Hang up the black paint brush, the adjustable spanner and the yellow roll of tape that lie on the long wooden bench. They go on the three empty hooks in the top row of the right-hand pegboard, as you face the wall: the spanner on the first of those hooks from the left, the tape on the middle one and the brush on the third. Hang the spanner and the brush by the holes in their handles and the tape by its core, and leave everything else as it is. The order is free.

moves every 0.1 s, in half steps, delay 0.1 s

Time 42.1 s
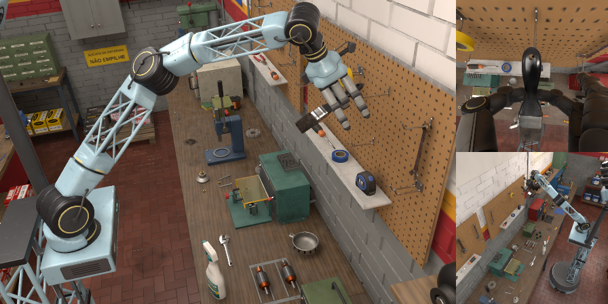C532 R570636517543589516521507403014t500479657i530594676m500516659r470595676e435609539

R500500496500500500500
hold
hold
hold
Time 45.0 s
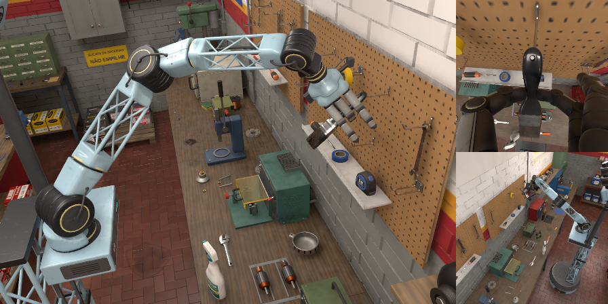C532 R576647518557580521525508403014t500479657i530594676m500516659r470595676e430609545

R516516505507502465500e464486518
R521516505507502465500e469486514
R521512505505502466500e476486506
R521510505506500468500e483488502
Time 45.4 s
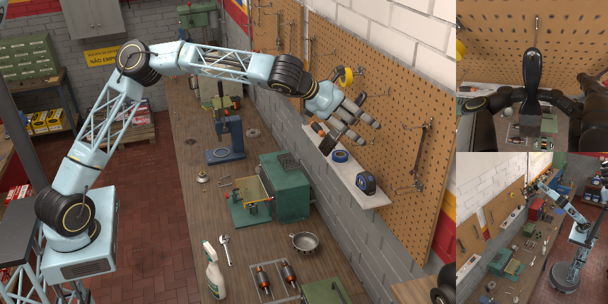C532 R580650519575562525526507404014t500479657i530594676m500516659r470595676e423605549

R521508505508500467500e492496502
R522508504506502468500
R525508505506502468500
R523506506505502470500
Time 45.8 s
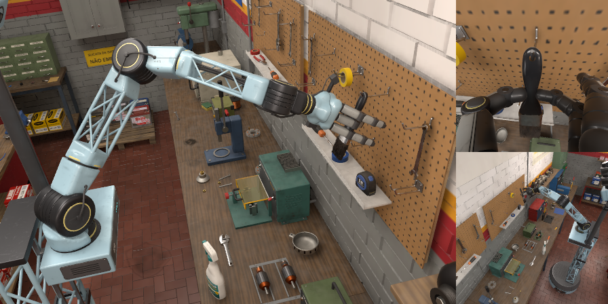C532 R585651520587542527527505404014t500479657i530594676m500516659r470595676e421604549

R522508504505502470500
R524506503505502470500
R525506505506502472500
R524506503504500478500
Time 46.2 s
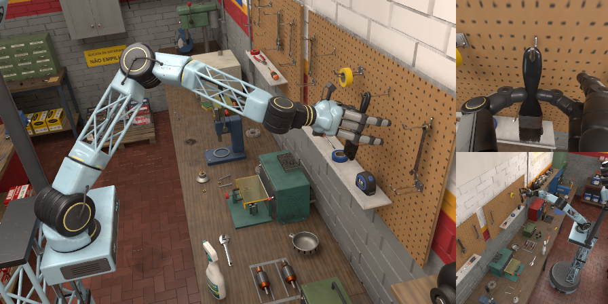C532 R590652521594522527527503404014t500479657i530594676m500516659r470595676e424610554

R520504503504500482500
R512502501
R504500503502500495500
hold
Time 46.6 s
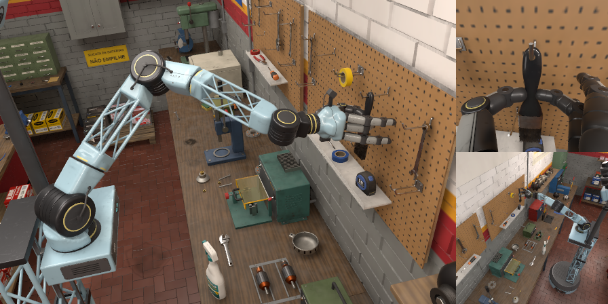C532 R594653522596510527527502404014t500479657i530594676m500516659r470595676e429618558

hold
hold
Rt500510494m500485493
Rt500501500m500499500
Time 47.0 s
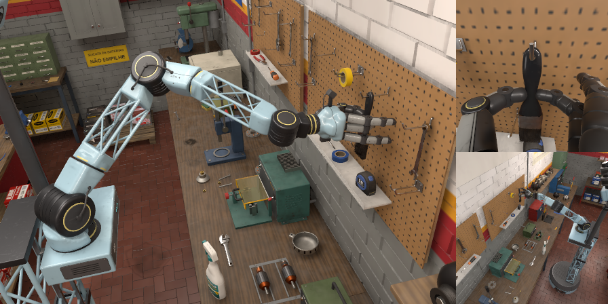C532 R594653522596509527527502404014t500479657i530594676m500516659r470595676e429618558

Rt500499500
Rm500499500
Rt500499499m500499499
Rm500500499
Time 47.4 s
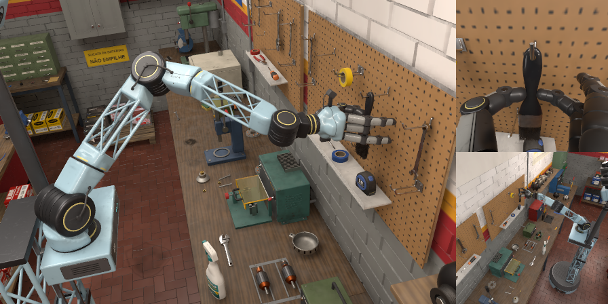C532 R594653522596509527527502404018t500477658i530594676m500518661r470595676e429618558

Rt500496500i500502499m500504499r500502499
Rt500491501i500515492m500510499r500516492
Rt500491500i500520489m500511499r500520488
Rt500496500i500517490m500506500r500520487
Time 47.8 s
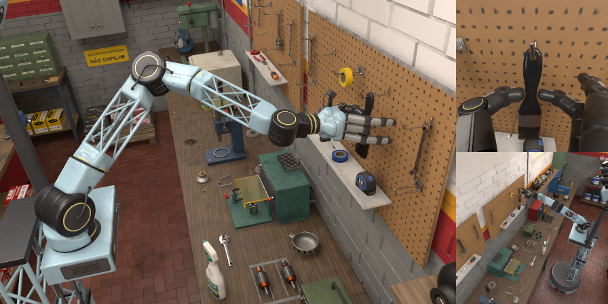C532 R594653522596509527527502404026t500473657i530599674m500522660r470600674e429618558

Ri500514490
Rt500501501i500511492m500499501r500510492
R489500497i500508493r500509492
R471500492r500505496
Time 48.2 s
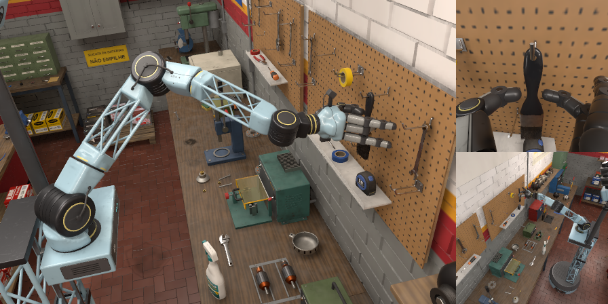C532 R594653522596509527527502404036t500469657i530620661m500528660r470619662e429618558

R447500489i500502498r500504496e468482512
R422500484e452474516
R399504482r500502498e438464516
R380506476e425454512
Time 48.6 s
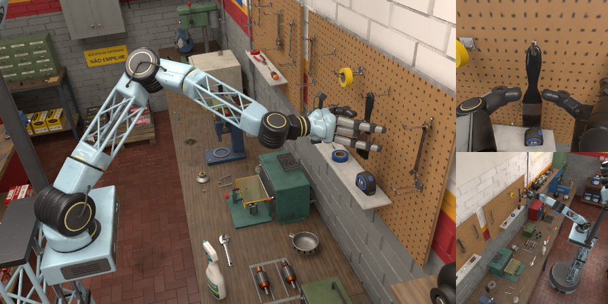C532 R584653520596509527527502404035t500470658i530624657m500528660r470624658e423615560

R373518485506502508500e415446506
R378538504518504518500
R397558531532508531500
R417574552542514542500
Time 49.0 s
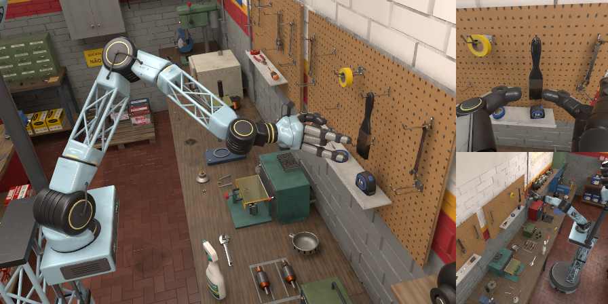C532 R560657517596512525525508403035t500470658i530624657m500528660r470625657e406604562

R435584565549518547500
R446590575551522550500
R454592577553526551500
R461592581552528549500
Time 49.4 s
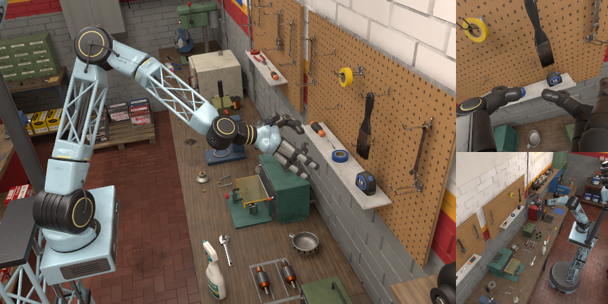C532 R546674529592532522506544411034t500470658i530624657m500528660r470625657e391591553

R463594580551528546500
R464596579548528545500
R464596579546526541500
R463598577543524539500
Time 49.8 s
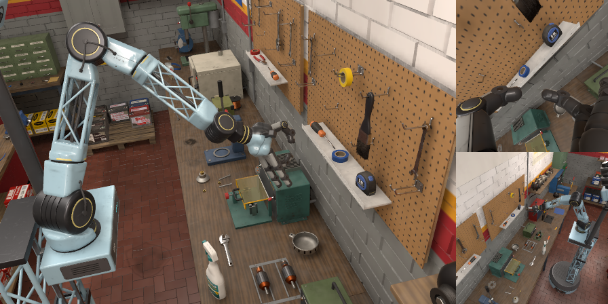C532 R538694545583552520471570435034t500470658i530624657m500528660r470625657e391585544

R458598576539522536500
R453600571534518534500
R447600568528516533500
R442600566525514535500
